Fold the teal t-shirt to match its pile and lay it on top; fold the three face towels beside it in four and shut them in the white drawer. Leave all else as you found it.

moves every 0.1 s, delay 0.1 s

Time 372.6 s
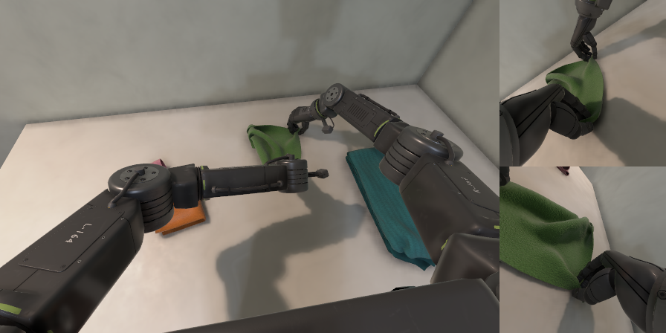C554 R543646393504599513407499536006t512528605i518548606m503545605r489542603l477545592e575581312 L529646346517599504522500403007t512472605i517454606m504451605r490452602l477450592e456587297 E491554

Rt501507499m500494499l500496500 Lt500494500i500506498m500504501r500504500l500506500
Rt501509499m500494499 Lt500493499m500504500r500504500l500506500
Rt501510497i500497499m500497498r500501500l501500500 Lt500495498i500502499m499500500r500505500
Rt503522491i499490497m501493496r500500501l501500500 Lt501483494i499509497m500503499r500505500l500503499
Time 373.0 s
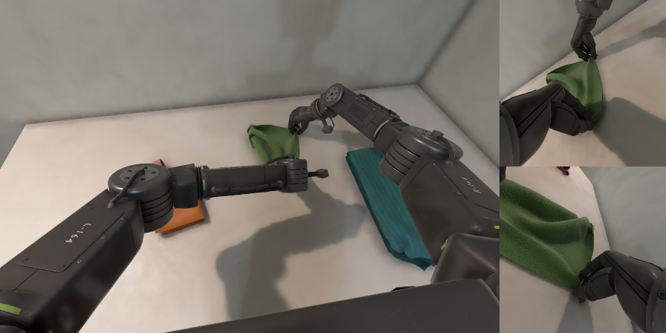C554 R543646393504599513407499536003t512530606i518548605m503543607r489538602l477540592e575581312 L529646346517599504523500403003t513472606i518457606m504455605r490457602l476457592e456587297 E491554

Rt504533484i499484494m501489494 Lt503472488i498515493m500506497
Rt505535482i499483493r500499500l499499500 Lt504466483i497519491m501508497l500501500
hold
R500502498
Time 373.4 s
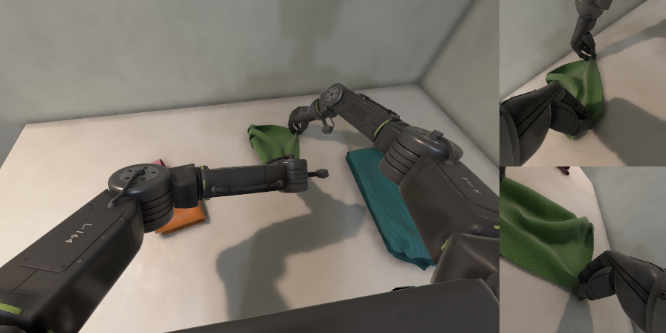C554 R543646394505599513407499536000t513532605i518545605m508544607r489538603l477540592e575581312 L529646346517599504522500403001t513470605i518457606m504456604r490461602l477460592e456587297 E491554

hold
Lt504466483
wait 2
Lm499508496
hold
L499503499i497520490m500508496
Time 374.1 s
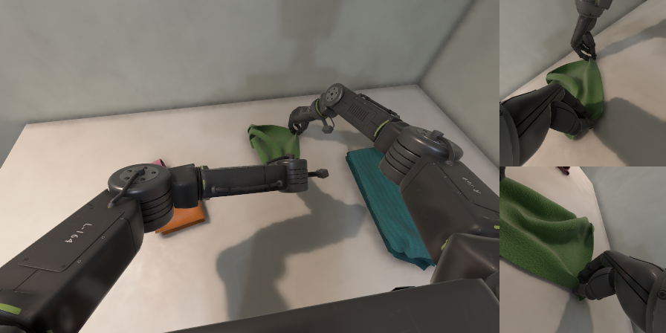C554 R543646394505599513407500536000t513532605i518545605m507544607r489538602l477540592e575581312 L529646346517599504522500403001t513470605i519457606m503456605r490461602l477460592e456587297 E491554

hold
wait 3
R499494498 L498495499
R499485498499501501500 L497486498500500500500
R498471498499503502500 L495472497501501500500
